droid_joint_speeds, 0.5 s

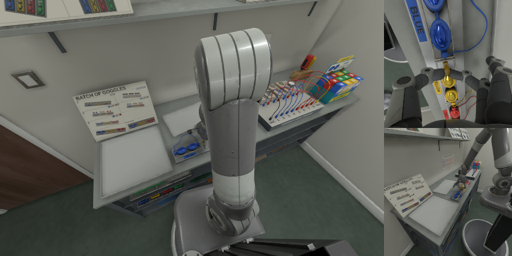R joints -23 16 -32 136 14 28 -32, 452 -44 885, 12 -1 -99, 99 -4 12, 8, tips 0 -18 158, 30 95 176, 0 13 160, -30 98 175. Torso joints 729. Base. Camera 14 139 1592, 61 -15 -78, -24 -97 0

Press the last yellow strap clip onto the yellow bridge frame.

[0.04, 0.04, 0.04, 0.00, 0.07, -0.04, -0.04, 1.00, 0.000, 0.006, -0.002, 0.000, 0.000, 0.000, 0.000, -0.008, -0.004, 0.000, -0.002, 0.000, 0.000, 0.000, 0.000, 0.000]
